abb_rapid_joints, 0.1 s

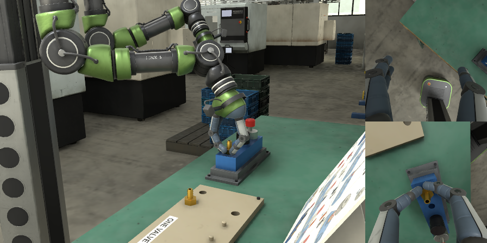R joints -9 -2 93 -32 -68 -122, 487 -209 77, -3 1 -100, -74 67 3, 15, tips 0 -16 143, 12 2 140, -12 30 148. L joints 12 -4 116 40 -94 84, 506 235 220, 37 7 -93, 8 -100 -4, 126, tips 0 75 145, 12 -74 147, -12 -74 147. Torso joints 831. Base. Camera 377 -1106 397, 0 97 -26, 100 -1 -3
T_ROB_R: MoveAbsJ [-9.4,-2.2,92.8,-32.3,-68.3,-122.5], vmax, fine, tool0;
T_ROB_R: g_MoveTo 14.6;
T_ROB_R: Set_thumb [0.0,-15.5,142.9];
T_ROB_R: Set_index [11.5,2.4,140.0];
T_ROB_R: Set_middle [-11.5,29.9,147.6];
T_ROB_L: MoveAbsJ [11.7,-4.0,116.0,40.1,-94.5,84.2], vmax, fine, tool0;
T_ROB_L: g_MoveTo 126.1;
T_ROB_L: Set_thumb [0.0,75.2,145.4];
T_ROB_L: Set_index [11.5,-74.1,146.5];
T_ROB_L: Set_middle [-11.5,-74.1,146.5];
Set_torso [831.5];
Set_base [0.0,0.0,0.0];

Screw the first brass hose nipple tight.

T_ROB_R: MoveAbsJ [-8.1,-3.8,94.4,-26.3,-60.8,-135.8], vmax, fine, tool0;
T_ROB_R: g_MoveTo 0.0;
T_ROB_R: Set_thumb [0.0,8.1,130.1];
T_ROB_R: Set_index [11.5,-1.6,138.0];
T_ROB_R: Set_middle [-11.5,-1.1,136.5];
T_ROB_L: MoveAbsJ [11.9,-3.9,115.8,40.2,-94.5,84.0], vmax, fine, tool0;
